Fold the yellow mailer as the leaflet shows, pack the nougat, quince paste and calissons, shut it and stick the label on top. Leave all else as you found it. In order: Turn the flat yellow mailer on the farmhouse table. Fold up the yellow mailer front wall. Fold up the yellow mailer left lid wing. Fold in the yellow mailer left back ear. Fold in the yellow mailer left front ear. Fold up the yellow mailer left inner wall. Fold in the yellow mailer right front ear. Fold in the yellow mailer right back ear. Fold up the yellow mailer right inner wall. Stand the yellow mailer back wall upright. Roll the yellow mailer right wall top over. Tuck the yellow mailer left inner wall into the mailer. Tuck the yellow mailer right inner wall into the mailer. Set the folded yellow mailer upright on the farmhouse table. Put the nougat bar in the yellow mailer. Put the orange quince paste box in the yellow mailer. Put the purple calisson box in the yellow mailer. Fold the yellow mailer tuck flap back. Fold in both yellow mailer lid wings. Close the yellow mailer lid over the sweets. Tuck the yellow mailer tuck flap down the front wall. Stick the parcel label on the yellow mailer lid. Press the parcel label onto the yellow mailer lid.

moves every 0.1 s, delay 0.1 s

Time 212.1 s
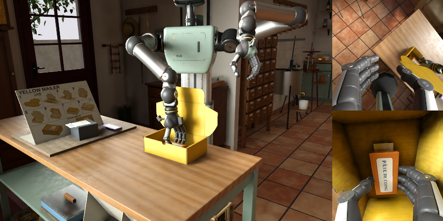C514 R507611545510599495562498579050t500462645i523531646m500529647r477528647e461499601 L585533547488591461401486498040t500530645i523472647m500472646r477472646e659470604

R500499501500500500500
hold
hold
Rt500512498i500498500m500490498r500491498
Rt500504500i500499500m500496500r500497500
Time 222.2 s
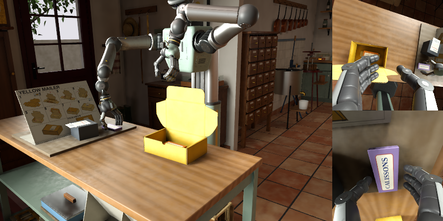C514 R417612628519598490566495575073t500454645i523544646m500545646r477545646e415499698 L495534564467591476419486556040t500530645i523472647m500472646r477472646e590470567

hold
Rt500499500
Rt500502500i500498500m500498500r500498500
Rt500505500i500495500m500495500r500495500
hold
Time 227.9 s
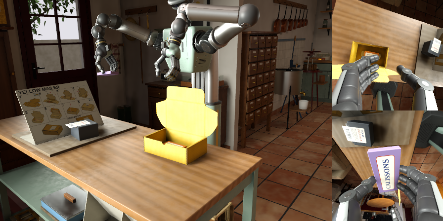C514 R418532627524591466565511575050t500465644i523532646m500533647r477528646e414461727 L497533563468591475418486556040t500530645i523472647m500472646r477472646e592470566

R506498496500500501500r500496499 B495540516
B494549519
B493554521
B493557523
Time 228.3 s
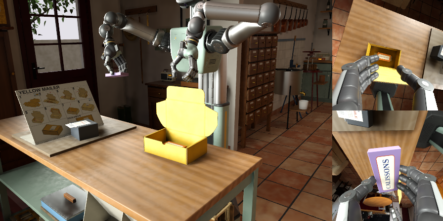C514 R436532606525591467561511578050t500465644i523532646m500533647r477528646e425461709 L519533547469591474415486551040t500530645i523472647m500472646r477472646e610470556

B492561524
B492561524
B492559524
R501499502 B493557523
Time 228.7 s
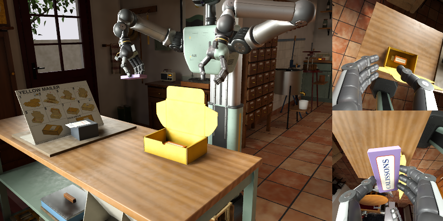C514 R463532580527591469556511582050t500465644i523532646m500533647r477528646e444461682 L549533527471591471412486545040t500530645i523472647m500472646r477472646e639470543

B494551520
B495544518
B495536515
B497526511
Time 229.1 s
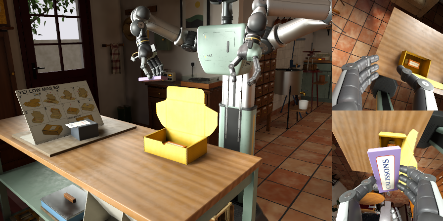C514 R486532559529591471550511586050t500465644i523532646m500533647r477528646e461461660 L576534511472591470409485540040t500530645i523472647m500472646r477472646e665470533

B498516506
hold
hold
hold
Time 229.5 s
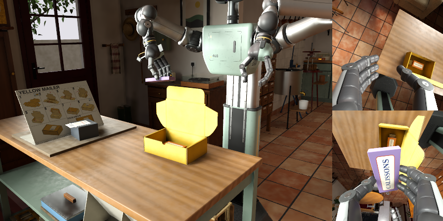C514 R492532555529591472549511586050t500465644i523532646m500533647r477528646e468461653 L583534508473591469409486538040t500530645i523472647m500472646r477472646e674470530

hold
hold
hold
hold
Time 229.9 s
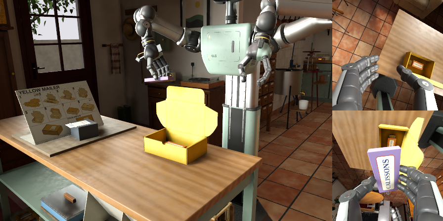C514 R491532555529591472549511586050t500465644i523532646m500533647r477528646e468461652 L582533509473591469409486538040t500530645i523472647m500472646r477472646e674470531

hold
hold
R506519497503503501500
R514540492506505502500
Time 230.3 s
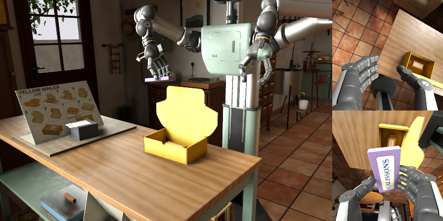C514 R492533555529591472550511586050t500465644i523532646m500533647r477528646e468461652 L582533509473591469409486538040t500530645i523472647m500472646r477472646e674470530

R519549489506505502500r500497500
R518546489506506502500
R518545491506506502500
R519546493505505502500
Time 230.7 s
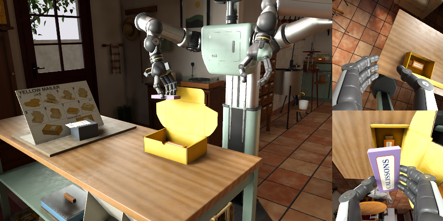C514 R499554549525595479557503582050t500465644i523533646m500533647r477528646e470469640 L582534508473591469409486538040t500530645i523472647m500472646r477472646e674470530

R519546493505505502500e515521469
R517542494505504502500
R510525496
R504508500500501501500
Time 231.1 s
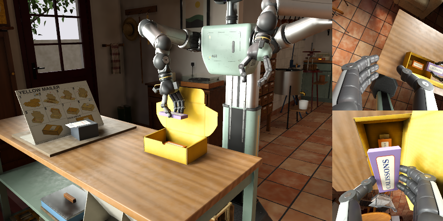C514 R507573546521597486562498579050t500465644i523533646m500533647r477528646e475478627 L582533508473591469409486538040t500530645i523472647m500472646r477472646e674470531

R500499502
hold
hold
hold
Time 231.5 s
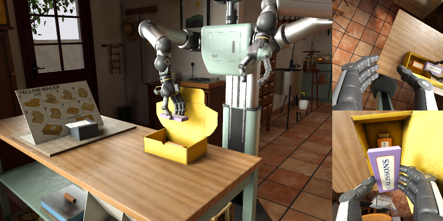C514 R507574546520597485562499578050t500465644i523533646m500533647r477528646e476479626 L582533509473591469409486538040t500530645i523472647m500472646r477472646e674470530

hold
R500499500
hold
hold
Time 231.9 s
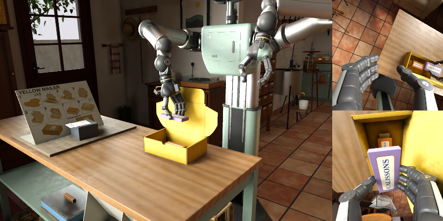C514 R507574545520597485562499578050t500465644i523533646m500533647r477528646e476479626 L582534508473591469409486538040t500530645i523472647m500472646r477472646e674470531

hold
R499521501503500501500
R499544499506500501500
R500550499
R500545500501500500500
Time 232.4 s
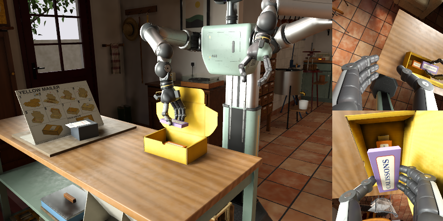C514 R507584545520597490562496578050t500465644i523533646m500533647r477528646e479485621 L582533509473591469409486538040t500530645i523472647m500472646r477472646e674470531

R500537502
R500532504
R500523502
R500517502
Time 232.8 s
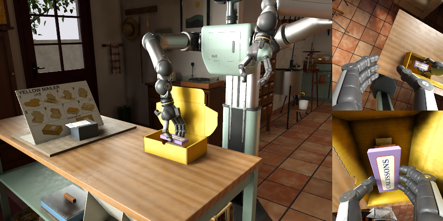C514 R507601544520598491562494578050t500465644i523533646m500533647r477528646e481496617 L582533508473591469409486538040t500530645i523472647m500472646r477472646e674470530

R500508501
hold
R500501501500500501500
R500501501
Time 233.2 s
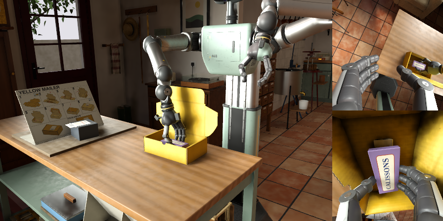C514 R507606545520597491562495578050t500466644i523533647m500533647r477528646e481499617 L582533509473591469409486538040t500530645i523472647m500472646r477472646e674470530

R500499501500500500500
hold
hold
hold
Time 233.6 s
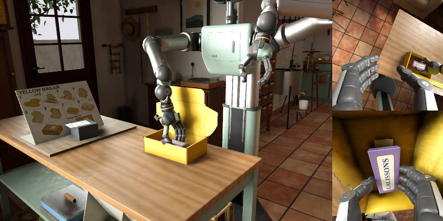C514 R507606544521597491562494578049t500466644i523533647m500533647r477528646e481499617 L582534508473591469409486538040t500530645i523472647m500472646r477472646e674470530

R500499502500500500500
hold
R500499501
hold
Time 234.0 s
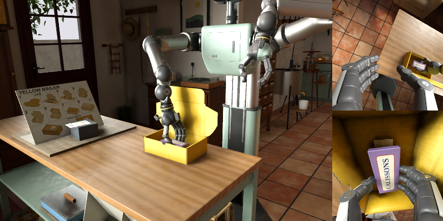C514 R507606545521597491562494579049t500466644i523533647m500533647r477528646e481499617 L582533509473591469409486538040t500530645i523472647m500472646r477472646e674470531

hold
hold
hold
hold
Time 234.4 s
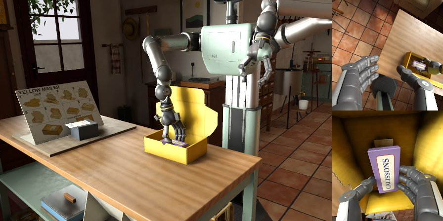C514 R507606544521597491562494578049t500466644i523533647m500533647r477528646e481499617 L582533508473591469409486538040t500530645i523472647m500472646r477472646e674470531

hold
Rt500509498i500494499m500493499r500498500
Rt500501500i500499500m500499500r500499500
Rt500499500i500501500m500501500r500501500
hold
Rt500499500i500501500m500501500r500502500
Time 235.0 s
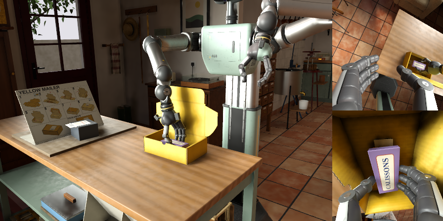C514 R507606544521597491562494578053t500464645i523534647m500534647r477528646e481499617 L582533508473591469409486538040t500530645i523472647m500472646r477472646e674470530

Ri500501500m500501500r500503500
Rt500496500i500505500m500505500r500506500
Rt500492500i500507500m500507500r500514500
Rt500493500m500506500r500511501
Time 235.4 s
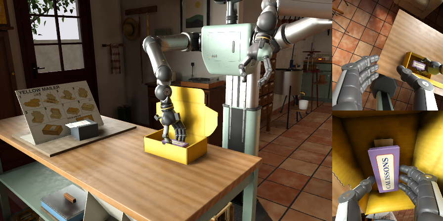C514 R507606544521597491562494578057t500462645i523536647m500537647r477532646e481499617 L582533508473591469409486538040t500530645i523472647m500472646r477472646e674470531

Rt500496500
Rt500499500
hold
R500493502500500501500
R500480502
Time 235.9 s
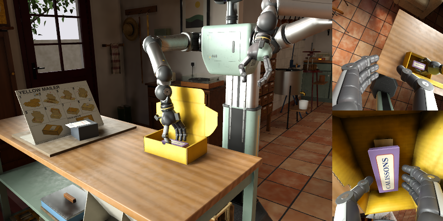C514 R507606544521597491562494578066t500457645i523541647m500541647r477541647e481499617 L582533508473591469409486538040t500530645i523472647m500472646r477472646e674470531

R500471501499500501500
R500469502498500500500
R500469502497500499500
R499469501496500499500
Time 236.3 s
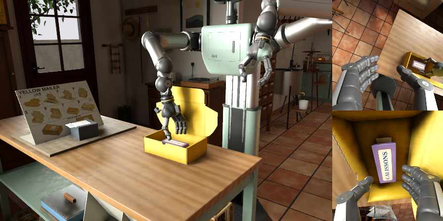C514 R507595545520598490562496579066t500457645i523541647m500541647r477541647e479492619 L582533508473591469409486538040t500530645i523472647m500472646r477472646e674470531

R500470501496500499500
R500469502497500499500
R500469502497500499500
R500469502497500499500
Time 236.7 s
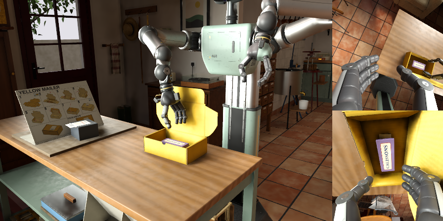C514 R507582544521597484562500579066t500457645i523541647m500541647r477541647e475485625 L582533509473591469409486538040t500530645i523472647m500472646r477472646e674470531

R500469502497500499500
R500469502497500500500e498481509
R500469502497500499500
R500470501497500499500
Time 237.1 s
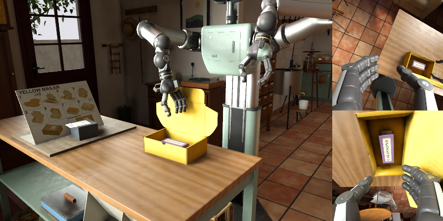C514 R507568545521596479562503578066t500457645i523541647m500541647r477541647e473478630 L582533508473591469409486538040t500530645i523472647m500472646r477472646e674470531

R499470501497500499500
R499469502497500499500
R500469502496500499500
R500470502496500500500
